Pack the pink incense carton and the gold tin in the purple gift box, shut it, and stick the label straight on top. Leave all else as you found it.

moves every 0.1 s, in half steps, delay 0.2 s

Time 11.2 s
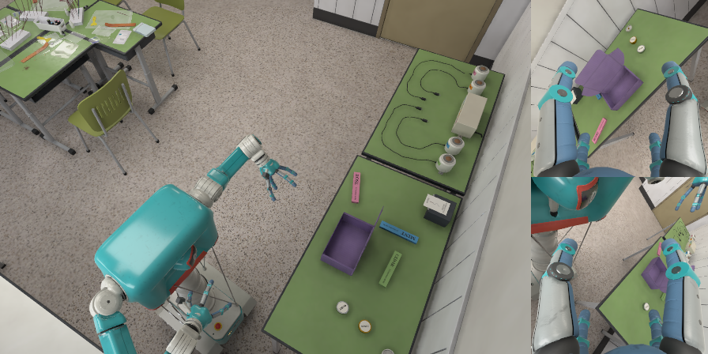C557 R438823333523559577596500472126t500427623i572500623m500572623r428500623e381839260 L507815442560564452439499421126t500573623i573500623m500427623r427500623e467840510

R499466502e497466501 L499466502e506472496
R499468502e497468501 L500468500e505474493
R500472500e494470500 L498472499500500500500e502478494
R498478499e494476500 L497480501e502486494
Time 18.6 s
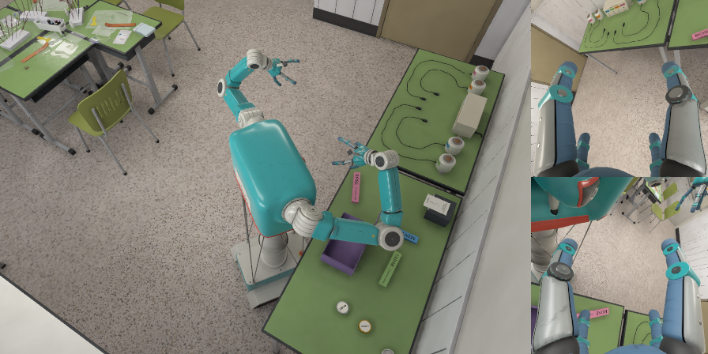C557 R575812478447559561575500566126t500427623i572500623m500572623r428500623e604825389 L519804595573564525534499406126t500573623i573500623m500427623r427500623e443829598

R494496498 B518499471
L492496499 B511498480
hold
L492496499
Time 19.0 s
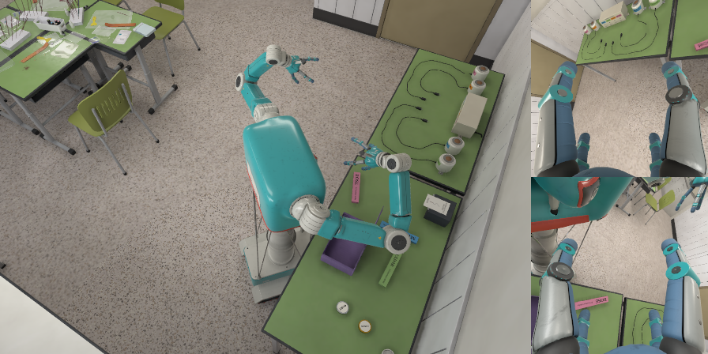C557 R586812477452559564580500560126t500427623i572500623m500572623r428500623e608825385 L540804597574564519526499404126t500573623i573500623m500427623r427500623e464829607

hold
hold
hold
hold
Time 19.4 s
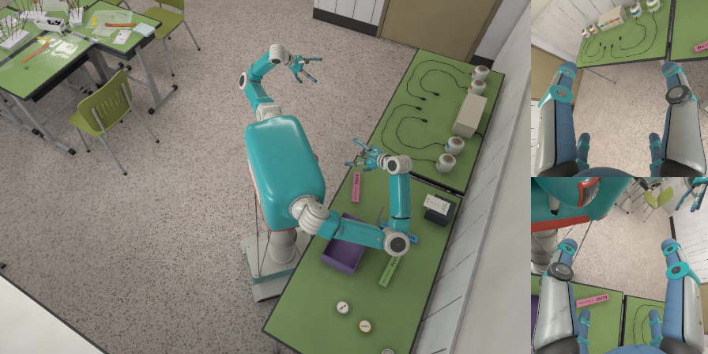C557 R586812475453559565581500559126t500427623i572500623m500572623r428500623e608825384 L542804597575564518525499403126t500573623i573500623m500427623r427500623e467829608

hold
hold
hold
hold
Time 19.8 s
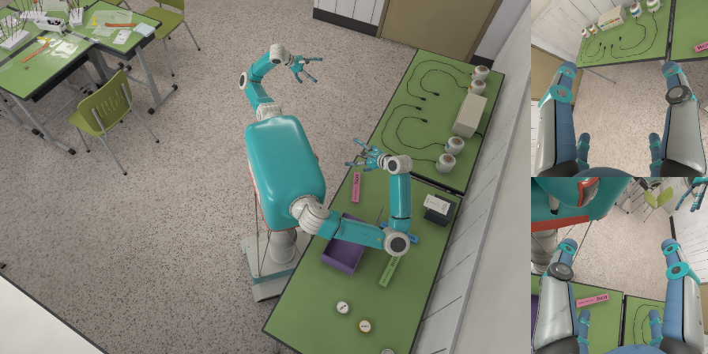C557 R587812476453559565581500558126t500427623i572500623m500572623r428500623e608825384 L543804597575564518525499403126t500573623i573500623m500427623r427500623e467829608

R498504484498502499500t500507500i493500500m500493500r507500500 L502504494494506498500t500492500i492500500m500508500r508500500e485508494 B500500500
R495510465495504496500t500512500i488500500m500488500r512500500 L506510491487512495500t500488500i488500500m500512500r512500500e481514488
R492514445494504493500t500511500i489500500m500489500r511500500 L508516486479516494500t500489500i489500500m500511500r511500500e488528487
R491518432492506493500t500509499i490500499m500490499r510500499 L512522481471522491500t500491499i489500499m500511499r510500499e498548484
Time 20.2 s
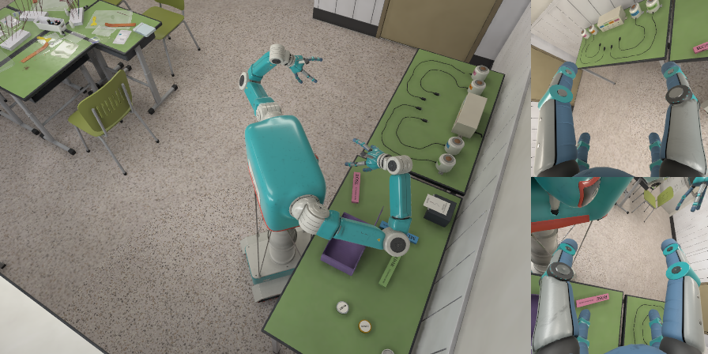C557 R587813474453560565581500558126t500429623i571500624m500571624r429500624e607825383 L543805597575564516523497403126t500571623i571500623m500429623r429500623e466830607

R492522425490506494500t500506500i490500500m500490500r510500500 L519532475464530488500t500494500i489500500m500511500r511500500
R491524421490506494500t500505500i489500500m500489500r511500500 L522538472457534484500t500495500i489500500m500511500r511500500
R489524420490508492500t500505500i489500500m500489500r511500500 L524542469452538485500t500495500i495500500m500505500r510500500
R489524420490508492500t500506500i496500500m500496500r504500500 L526546467448540483500t500494500i495500500m500505500r505500500
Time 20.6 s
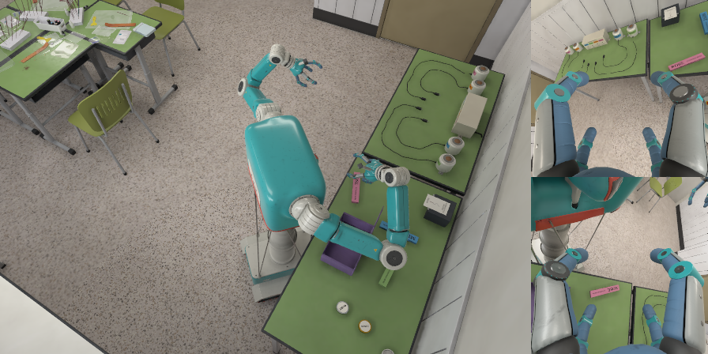C557 R585817460459566564584499554100t500443623i556500623m500556623r444500623e602826370 L546810592580559490506476403099t500557623i555500623m500445623r444500623e465839604

R489526420490506494500t500508500i496500500m500496500r504500500 L527548466447538483500t500492500i495500500m500505500r504500500
R491528421488506493500t500503500i499500500m500499500r501500500 L528550464444534484500t500499500i493500500m500507500r507500500
R493528422488508493500t500506500i483500498m500483498r517500498 L530550463441528487500t500487499i475500496m500525496r526500495
R493528422490508494500t500500499i498500500m500498500r502500500 L530550463439524490500t500498500i499500500m500501500r499500500
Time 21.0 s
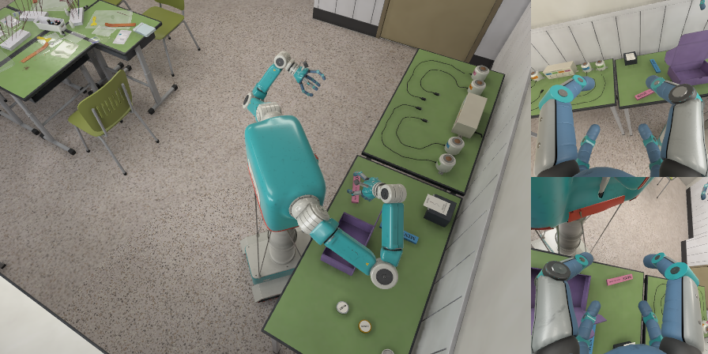C557 R584823443467572561587498550084t500450623i548500623m500548623r452500623e592827352 L552820584577537448475443422085t500550623i548500623m500452623r453500623e471858595

R491530421490508492500t500501500i499500500m500499500r501500500e422510442 L528550462437522491500t500499500i501500500m500499500r497500500
R493530422489508491500t500502500i506500500m500506500r494500500 L529552460436522493500i511500501m500489501r487500501
R495532422488508493500 L530554458436518498500
R495534422490508494500 L530554458435516501500
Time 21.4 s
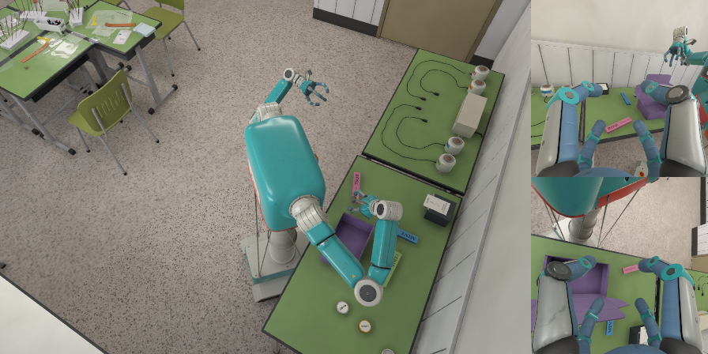C557 R583830425475578557590496544075t500453623i541500623m500541623r459500623e575827338 L558830575566499425457418462071t500545623i539500623m500461623r461500623e479875579

R495534422490510494500i501500500m500501500r499500500 L531554456433512510500
R494534424487510495500e417510470 L530554454435510517500
R495536427487510495500e408484467 L530554454437508522500i501500500m500499500
R497538428488510493500e404476470 L530556454439506527500
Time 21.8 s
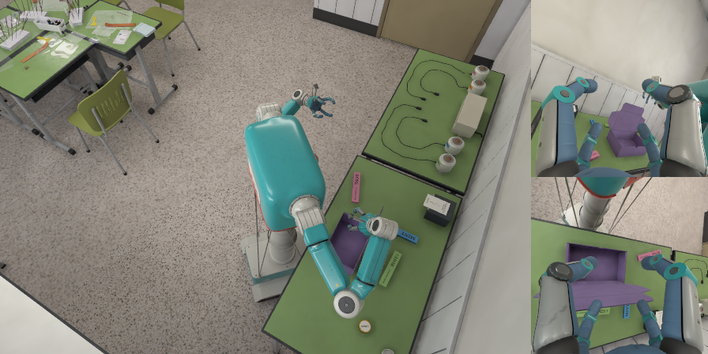C557 R582838408483584552592495538076t500455623i545500623m500545623r455500623e558833330 L565842565557462427456411512077t500546623i545500623m500455623r454500623e483885559

R500540426490510494500e410480478 L530556452443504533500
R500540426489510495500e419492486 L531556450446502538500
R501540429487510495500e428492492 L533556451451502545500
R501542429487510495500e434502499 L533554451459502552500
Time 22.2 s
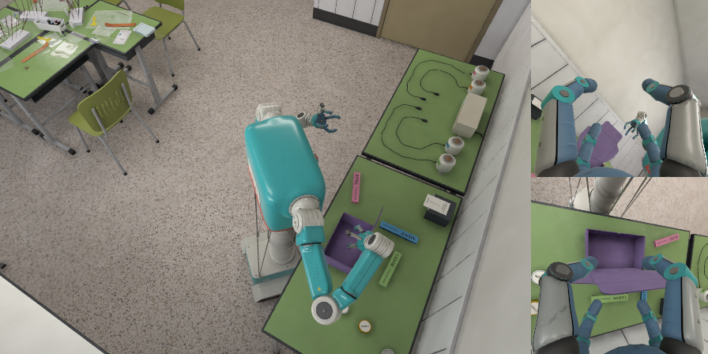C557 R582847392491589546595493531076t500455623i545500623m500545623r455500623e538830324 L572854555564444447475420554078t500546623i545500623m500455623r454500623e481889539

R500544431488512497500e442514504 L531552450465502559500
R502548432488512497500e447500502 L531552450472504562500
R506548433486512497500e451488499 L532552453480504565500e465494518
R507548436486512497500e460494503 L533552455486504566500e478496528
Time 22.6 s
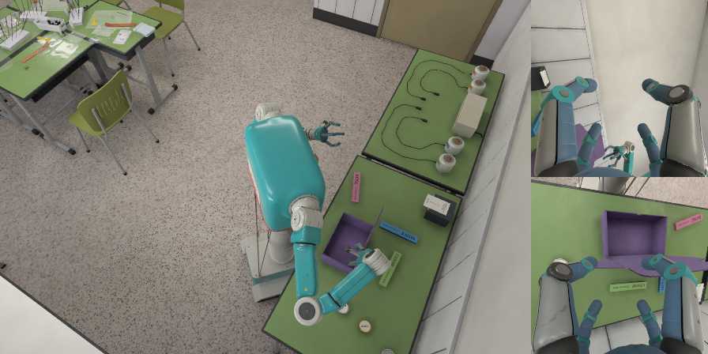C557 R582857376498592538597493524076t500455623i545500623m500545623r455500623e523830323 L580866544583458463504438578078t500546623i546500623m500455623r454500623e474886527

R506546442488510497500 L531544456494504562500e496500537
R506546444488510497500 L529540460500506558500e517506526
R507548447488510497500 L531540461506506559500e542512513
R508552443486512498500e485524509 L534546460513508564500e567516499
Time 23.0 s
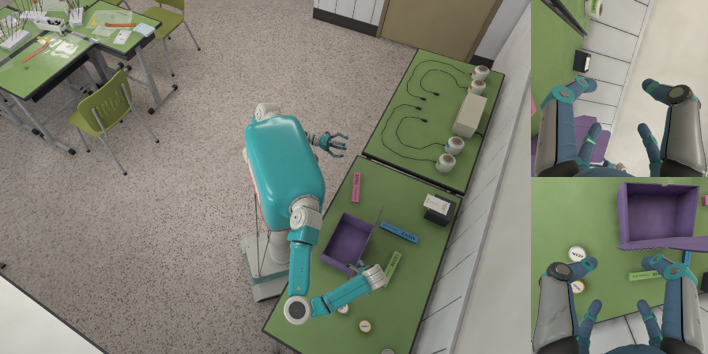C557 R583868361502596529598492517076t500455623i545500623m500545623r455500623e514830324 L587878534593497462533455583078t500546623i546500623m500455623r454500623e469886532

R511556442486512498500e492526510 L534548460518508568500e590516491
R514560445486512498500 L534548458522506567500
R513562447485514500500 L534548458528506563500
R513562447485514500500 L534546458532508560500e618496524
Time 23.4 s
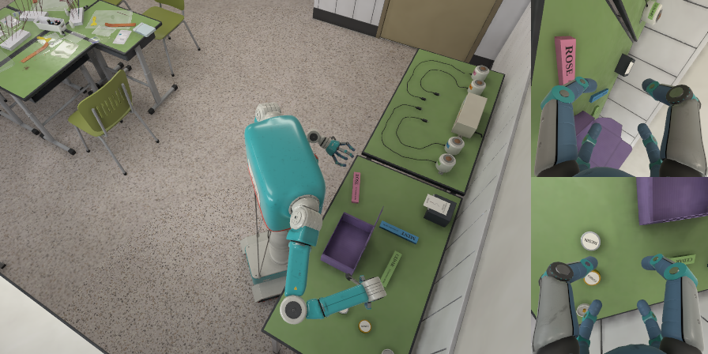C557 R584880349506598519599492509076t500455623i545500623m500545623r455500623e511834326 L594889524581541459555468577078t500546623i546500623m500454623r454500623e483889533

R516564450485512500500 L535544456534510559500e626484556
R516566455485512500500 L534544458539512557500e634470568
R517566457483512500500 L531542461539512553500e631458545
R517568457482512501500 L528538464535510547500e622450519
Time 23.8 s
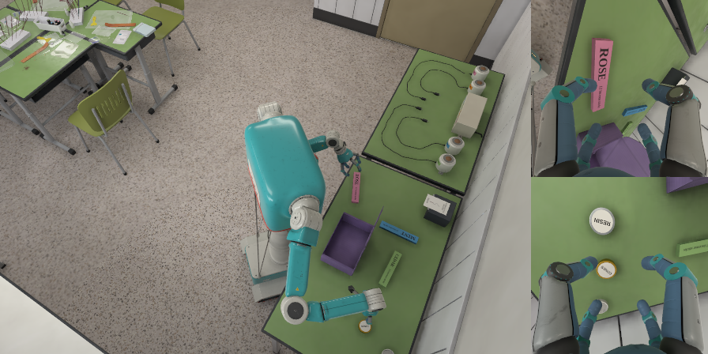C557 R587892338507599509600493501076t500455623i545500623m500545623r455500623e512837327 L600899516555577467570479569078t500546623i546500623m500454623r454500623e508888538

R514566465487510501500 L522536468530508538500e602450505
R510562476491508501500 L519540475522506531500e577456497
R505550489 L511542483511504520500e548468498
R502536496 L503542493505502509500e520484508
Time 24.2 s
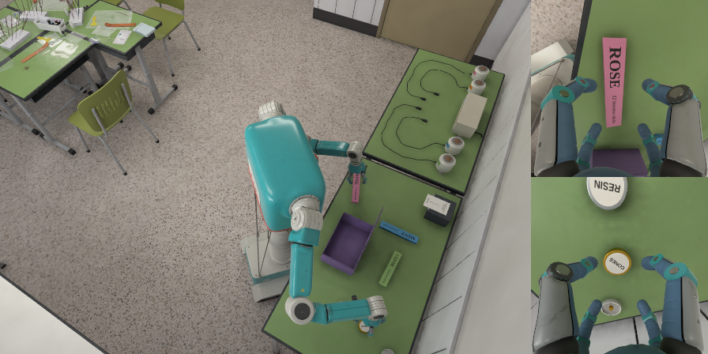C557 R591909328506600496600494493076t500455623i545500623m500545623r455500623e517842328 L606910508517598492581490557078t500546623i546500623m500454623r454500623e534878544

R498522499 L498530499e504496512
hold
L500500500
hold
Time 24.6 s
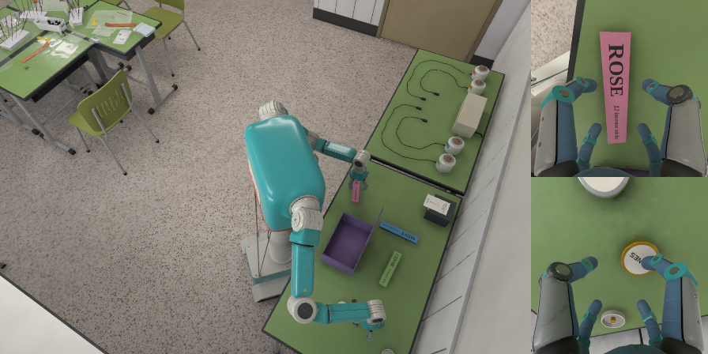C557 R592919327505600494599494492076t500455623i545500623m500545623r455500623e519847330 L607919506508600498583494555078t500546623i546500623m500454623r454500623e541873545

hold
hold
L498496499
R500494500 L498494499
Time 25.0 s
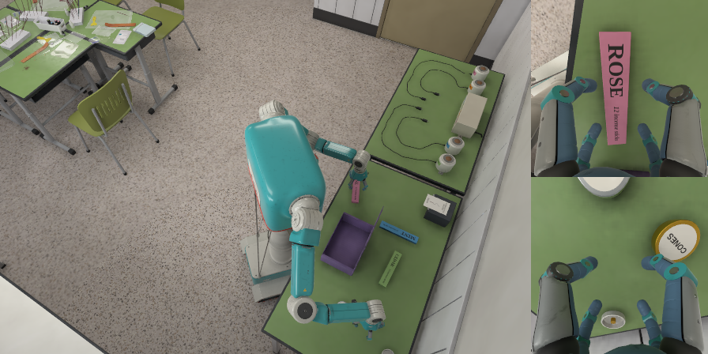C557 R592919327505600494599494492076t500455623i545500623m500545623r455500623e519847330 L607920506508600498583494555078t500546623i546500623m500454623r454500623e541873545

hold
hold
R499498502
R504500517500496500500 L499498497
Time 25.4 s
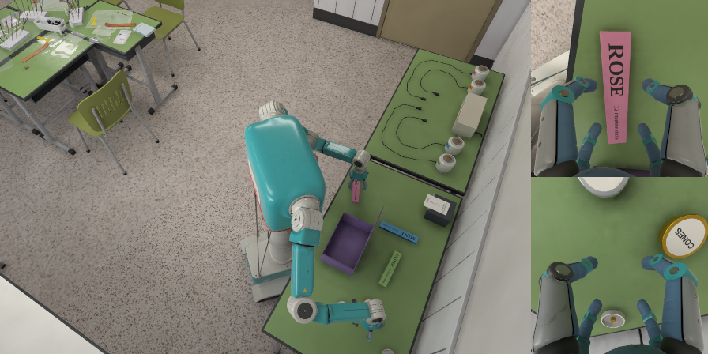C557 R592918327505600494599494492076t500455623i545500623m500545623r455500623e519847330 L607919506508600498583494555078t500546623i546500623m500454623r454500623e541873545

R511500537500490500500 L498498495e503496508
R517500554498484499500 L498500495e505494513
R519500564498480499500 L497500497e504494510
R520500568500478500500 L498500495e503494508
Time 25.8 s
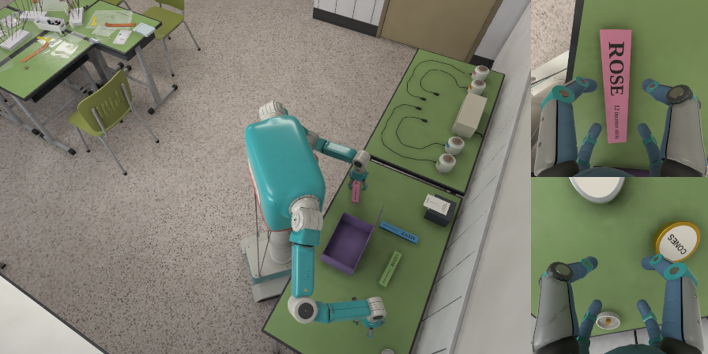C557 R592918329506600494600494494076t500455623i545500623m500545623r455500623e520847330 L607919506508600498583494555078t500546623i546500623m500454623r454500623e541873545

R519500564500480500500 L498498495e505494509
R516500552500484500500 L497498497e504494510
R511500537500488500500 L497500497498500499500e503494510
R505500519 Le502496505
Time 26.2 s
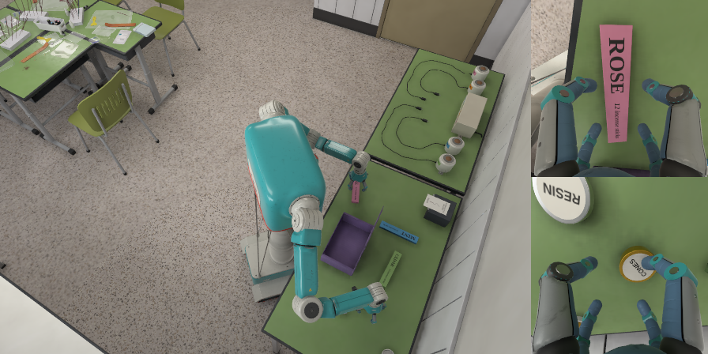C557 R597919343507600494599494509076t500455623i545500623m500545623r455500623e525850331 L606920505508600498583494555078t500546623i546500623m500454623r454500623e543871547

R500498506
hold
hold
R501518498 L500516500e502498505
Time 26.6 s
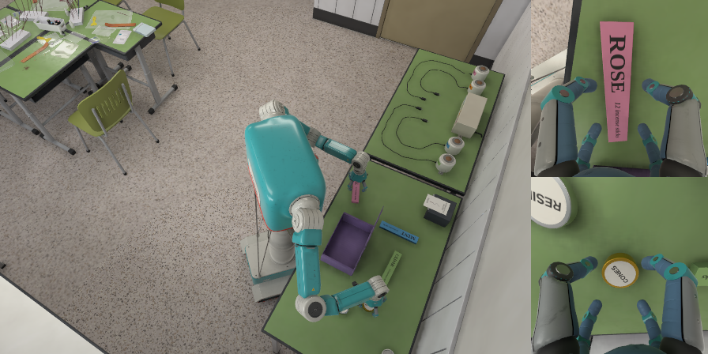C557 R599919350507600494599494516076t500455623i545500623m500545623r455500623e527851332 L606920504508600497583495555078t500546623i546500623m500454623r454500623e543871549

R501538498t500504500i496500500m500496500r504500500 L500532500t500496500i496500500m500504500r504500500e507494509
R500542500i495500500m500495500r505500500 L500534500i495500500m500505500r505500500e508490512
R500532500i497500500m500497500r503500500 L500528500t500497500i497500500m500503500r503500500e509490510
R501518498t500503500i495500500m500495500r505500500 L498516499t500497500i495500500m500505500r505500500e506494507
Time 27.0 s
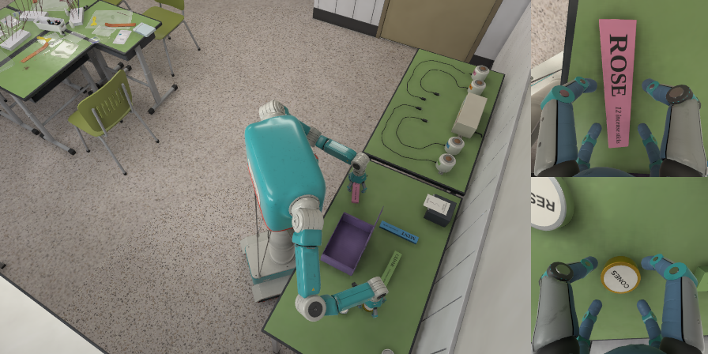C557 R599923350507600494599494516074t500456623i544500623m500544623r456500623e528853333 L606924504508600497583495555077t500545623i545500623m500455623r455500623e544870550

Rt500501500i499500500m500499500r501500500 Lt500499500i499500501m500501500r501500500
Ri500500501
R499502497500500500500t500504500i496500501m500496500r504500500 Lt500496500i496500501m500504500r504500500
Rt500505500i495500501m500495500r505500500 Lt500495500i495500501m500505500r505500500
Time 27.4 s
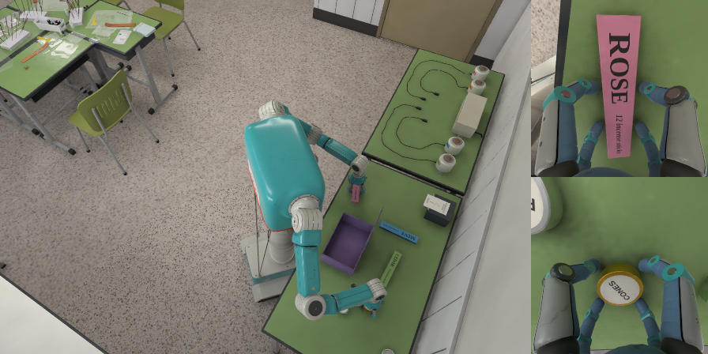C557 R599928350507600495599494516066t500459623i541500623m500539623r461500623e528855335 L606927505508600498583494555069t500541623i542500622m500459623r459500623e546868551

Rt500505500i495500500 Lt500495500
Rt500505500i495500500m500495500r505500500 Lt500495500m500505500r505500500
Rt500505500i495500500m500495500r505500500 Lt500495500m500505500r505500500
Rt500505500i495500500m500495500r505500500 Lt500495500i495500500m500505500
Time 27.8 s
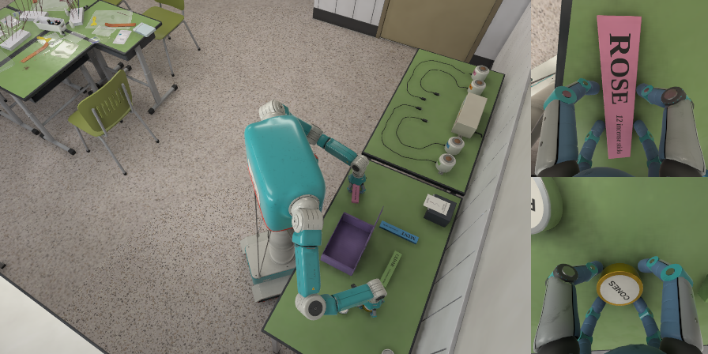C557 R599928350507600495599493516060t500463623i540500623m500536623r464500623e528855335 L606927505508600498583494555062t500537623i541500623m500462623r462500623e546868551

Rt500505500i495500500m500495500r505500500 Lt500495500i500500501m500505500r505500500
Rt500500499i495500500m500500499r505500500 Lt500494500m500499500r499500500
Rt500501500i499500500m500498500r501500500 Lt500497499i495500500m500504499r503500499
Rt500506499i494500499m500492498r507500498 Lt500495498i489500499m500511497r509500498
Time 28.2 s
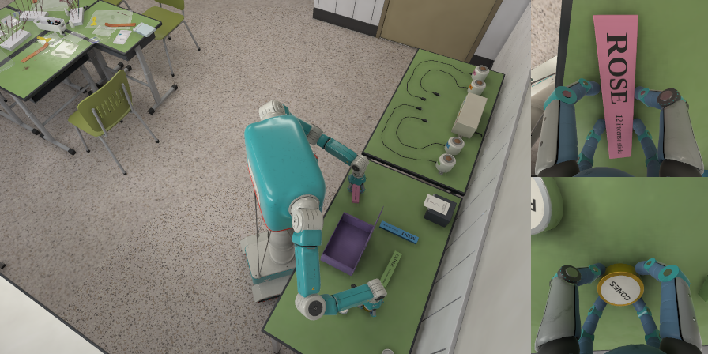C557 R599928350507600495599494516052t500468623i535500623m500533623r469500623e528855335 L606927505508600498583494555052t500531623i541500623m500466623r467500623e546868551

Rt500510497i488500497m500486496r512500496 Lt500492497i482500497m500518495r516500496
Rt500512496i484500495m500483494r516500494 Lt500492497r515500496
R500502500i485500496 Li487499498r514499496
Rm500484495 Li489499498m500515496r513499496
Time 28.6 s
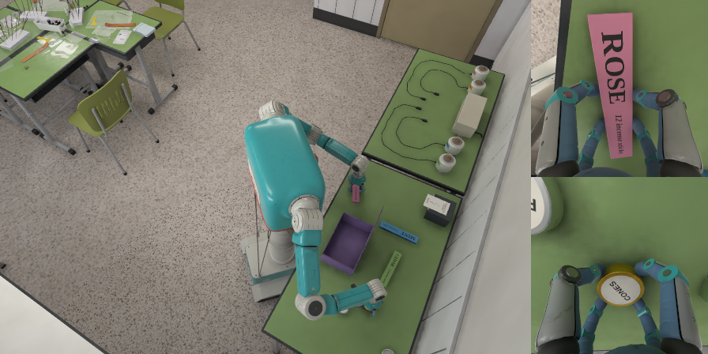C557 R599928350507600495599494516050t500468623i534500623m500532623r470500623e528855335 L606927505508600498583494555047t500528623i537500622m500468623r469500623e546868551

Li489499498r513499496
Li489499498r513499496
Li489499498r514499496
R500500500 L500500500i489499498r514499496
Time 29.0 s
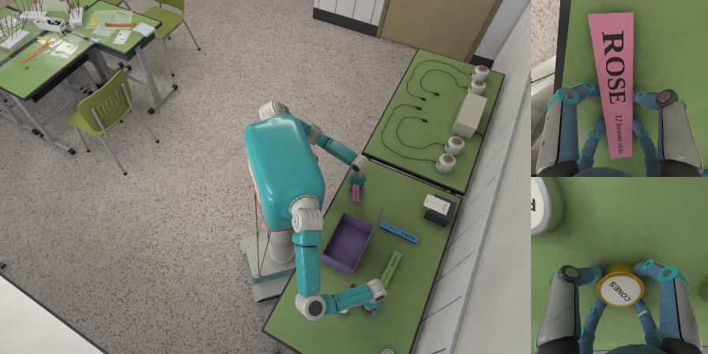C557 R599928350507600495599494516049t500469623i533500622m500531623r471500623e528855335 L606927505508600498583495555046t500527622i536500622m500468623r470500623e546868551

R500492500 L500478500i489498498r514499496
R500480500 L499452502i489498498r513498496
R498466499 L497430507493504497500i489498498m499516495r513498496
R498458499 L494426515484510496500i489498498m499516495r513498496
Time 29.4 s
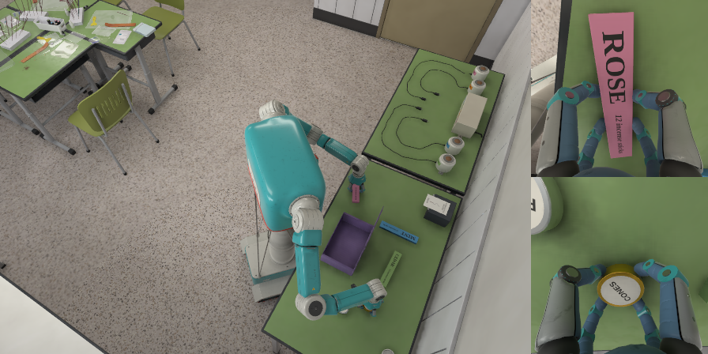C557 R599928350507600495599494516049t500469623i533500622m500531623r471500623e528855335 L606927505508600498583495555046t500527622i536500622m500468623r470500623e546868552

R502454501499498497500 L492438529474518496500i489498498m499516495r514498495
R506454502497496497500 L490456541461526495500i489498498m499515495r514498495
R512462503497492492500 L487462553451534493500i489498498m499515496r513498496
R519470501496488490500 L487458559444536490500i489497498m499515496r513497496e441506566
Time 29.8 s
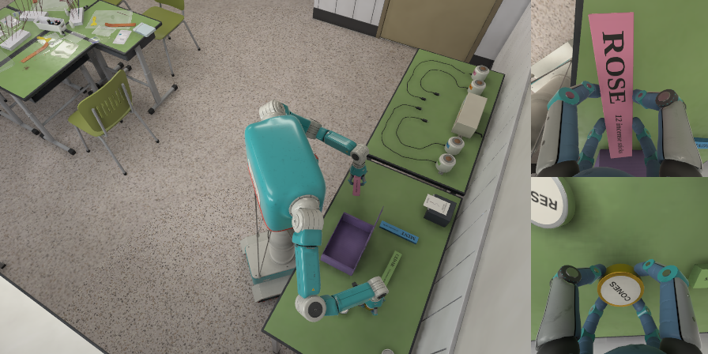C557 R599920350508600494598493516049t500469623i533500623m500531623r471500623e527851332 L605912508510598485587499550046t500527622i536500622m500468623r470500623e544866561

R525482502493486486500 L485456563441532485500i489497498m499515496r513497496e437508554
R529488503492482482500 L484460565438524481500i489497498m499516495r513497496e438510542
R532490507490478481500 L484462565436516478500t500494498i489497498m499516495r513497496e439516529
R537490509489478480500 L483462564434508475500i489497497m499515495r513497495e441522513
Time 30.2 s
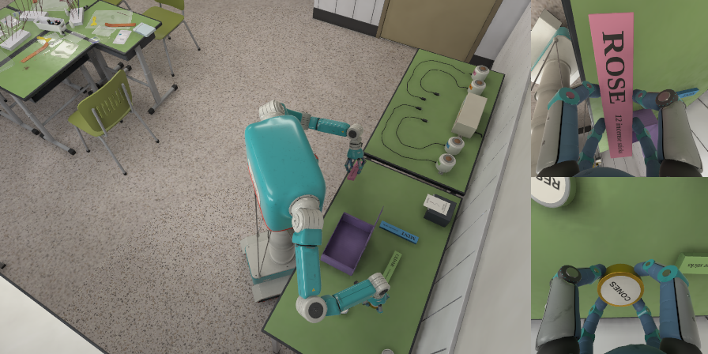C557 R603914350514599492597488523049t500469623i533500623m500531623r471500623e528849331 L603904517508587451596507528046t500527622i536500622m500468623r470500622e532868575

R543488516489476480500 L481464563438494472500i489497497m499515495r513497495
R545486523488472482500 L479466563442478472500i489497497m499515495r513497495
R545486527486472486500 L477472562450462475500i489497498m499515495r514497496
R544488531489472489500 L476476559463450480500i489497498m498515495r513497496
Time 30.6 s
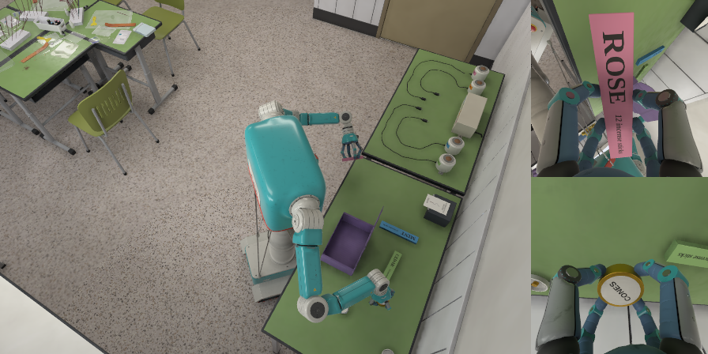C557 R611912352530595488589477539049t500469623i533500623m500531623r471500623e530849331 L600895531514552416598501517046t500528622i536500622m500468623r470500622e518872579

R542488534491474494500 L476482553481440488500i489497497m498515495r513497496
R541488538493474497500 L479488546496434498500i489497497m498515495r514497495e389524459
R537488541494476500500 L480492537511434509500i489497497m498515495r514497495e400510470
R535488542495478502500 L483496530525440519500t500494498i490496498m498515495r513497496e418494495
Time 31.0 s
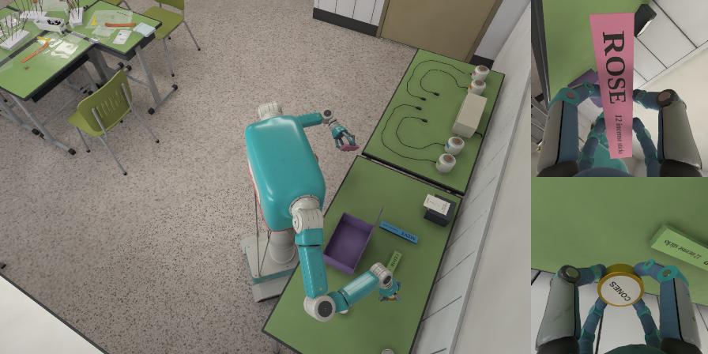C557 R623909359542590488575473561049t500469623i533500623m500531623r471500623e537850332 L596889545553518417584494553046t500528622i536500622m500468623r470500622e496879574

R533490541496478505500 L486498523531450525500i490496497m498515495r513496496e446484517
R530490543497480507500 L491498518534458529500i490496498m498515495r513496496e478492506
R529490544499482508500 L492502514538466535500i490496498m498515495r513496496
R529490546501482509500 L495508513542470541500i490496498m498515495r513496496e540506501
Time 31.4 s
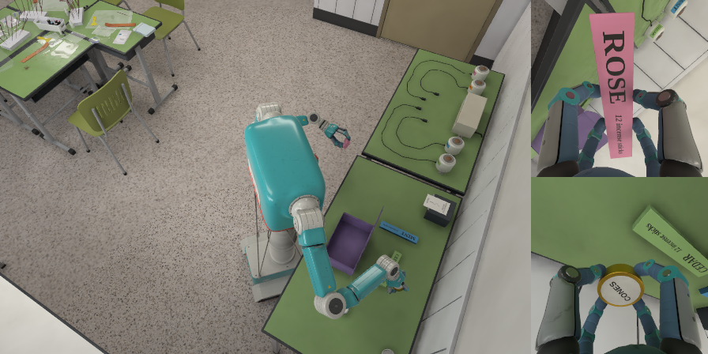C557 R631907368542590492563477574049t500469623i533500623m500531623r471500623e547851334 L593889553580537452554491584046t500528622i536500622m500468623r470500622e479879572

R527490545503480510500 L497512514542476545500t500495498i490496498m498515495r513496496e563502515
R523490544503482510500 L497512514539482546500i490496498m498515495r513496496
R521492539501486509500 L497508512535486542500i490496497m498515495r513496496
R518492531500488506500 L497506507527488535500i490496497m498515495r513496496
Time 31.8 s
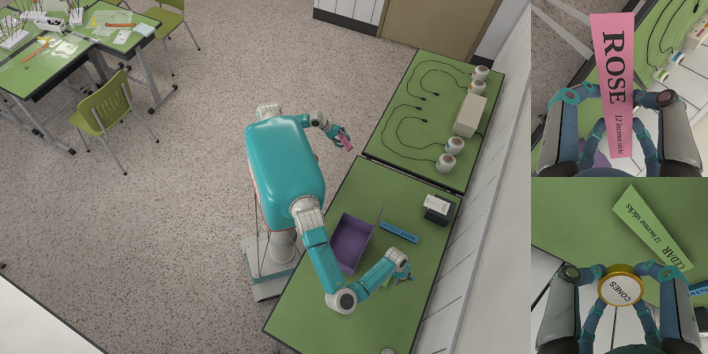C557 R637906378537593498553481583049t500469623i533500623m500531623r471500623e558851339 L591892557571569486539478589046t500528622i536500622m500468623r470500622e485880573

R512494524500490504500 L497506503520492525500i490496498m498515495r513496496
R508494518501494503500 L497504501514496519500i491496498m497515495r513496496e537488515
R504496510501496503500 L497500501509498510500i491496498m497515495r513496496
Li491496498m497515495r513496496
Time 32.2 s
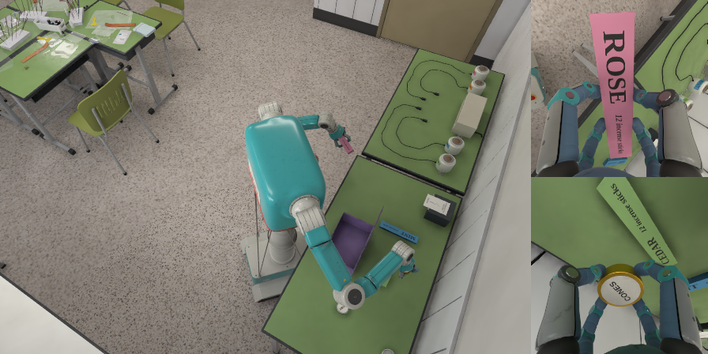C557 R641905386532595501545484588049t500469623i533500623m500531623r471500623e565852343 L590894559552585508539469587046t500528622i535500622m500468623r470500622e500878575

Lt500495499i491496498m497515495r513496496
Li491496498m497515495r513496496
L500498500i491496498m497515495r513496496
Li491496498m497515495r513496496 B499500497
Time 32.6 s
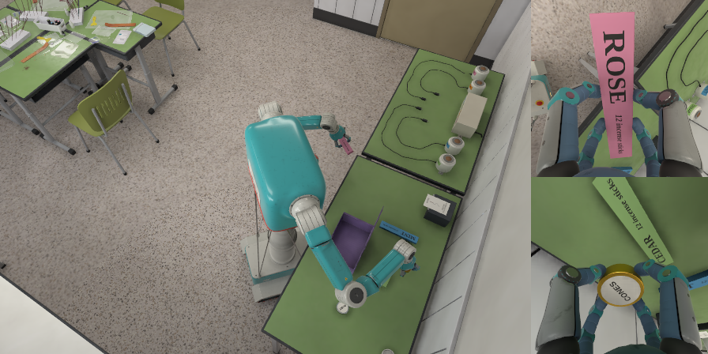C557 R641905387531595502544484588049t500469623i533500623m500531623r471500623e566852343 L590894560548587512539467586046t500528622i535500622m500468623r470500622e503877577

Li491496498m497515495r513496496 B498500489
Li491496498m497515495r513496496 B497500476
R496496498 Li491496498m497515495r513496496 B495500464
L499496497i491496498m497515495r513496496 B492499455
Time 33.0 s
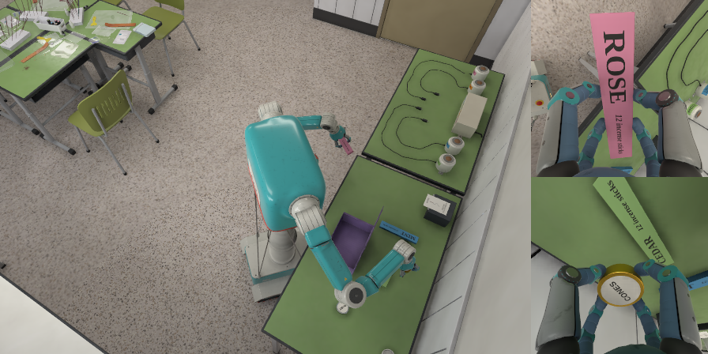C557 R641905386531595502545484588049t500469623i533500623m500531623r471500623e565852343 L591895559548587511540467586047t500528623i535500622m500468623r470500622e503877577

R498496499 Li491495498m497515495r513496496 B491498447
R498498499 Li491495498m497515495r513496496 B490497437
R499498497500502500500 Li491495498m497515495r513496496 B489496428
L501498498i492495498m497515495r513495496 B488495421
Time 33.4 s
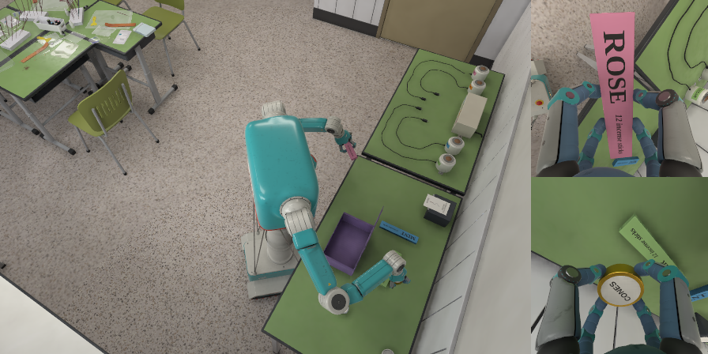C557 R627904371531595498555484582049t500469623i533500623m500531623r471500623e547852337 L597894549549587505550467580047t500528623i535500622m500468623r470500622e513877577

R498498499 Li492495498m496515495r513495496 B488493414
R498498499 Li492495498m496515495r513495496 B487492408
R498498499 Li492495498m496515495r513495496 B486490405
Li492495498m496515495r513495496 B485488405
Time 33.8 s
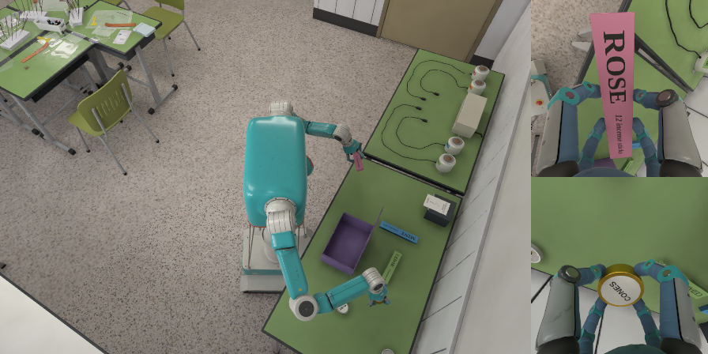C557 R602904350530595492570484570049t500469623i533500623m500531623r471500623e517852333 L607894530549587496564467570047t500528623i536500622m500468623r470500622e529877574

Li492495498m496515495r513495496 B485486405
Li492495498m496515495r513495496 B485485405
Li492495498m496515495r513495496 B486483409
Li492495498m496515495r513495496 B487481417
